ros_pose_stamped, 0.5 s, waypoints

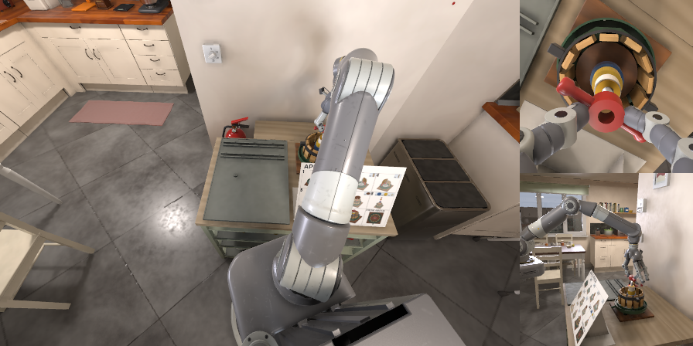R 596 -424 254, 1 -1 -100, 10 -100 1, 32, tips 0 -29 175, 30 94 177, 0 26 177, -30 102 174. Base. Camera 9 131 908, 55 -20 -81, -34 -94 0
pose: {position: {x: 0.5957, y: -0.4241, z: 0.2537}, orientation: {x: 0.999, y: 0.049, z: 0.003, w: 0.006}}
gripper: {position: 0.0315}
thumb: {thumb_x: 0.0000, thumb_y: -0.0287, thumb_z: 0.1750}
index: {index_x: 0.0303, index_y: 0.0944, index_z: 0.1767}
middle: {middle_x: 0.0000, middle_y: 0.0261, middle_z: 0.1774}
ring: {ring_x: -0.0303, ring_y: 0.1020, ring_z: 0.1740}
base: {forward: 0.0000, left: 0.0000, turn_left: 0.000}

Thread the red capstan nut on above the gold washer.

pose: {position: {x: 0.5950, y: -0.4271, z: 0.2501}, orientation: {x: 1.000, y: 0.029, z: 0.003, w: 0.010}}
gripper: {position: 0.0168}
thumb: {thumb_x: 0.0000, thumb_y: -0.0105, thumb_z: 0.1691}
index: {index_x: 0.0303, index_y: 0.0943, index_z: 0.1768}
middle: {middle_x: 0.0000, middle_y: -0.0012, middle_z: 0.1671}
ring: {ring_x: -0.0303, ring_y: 0.1078, ring_z: 0.1694}
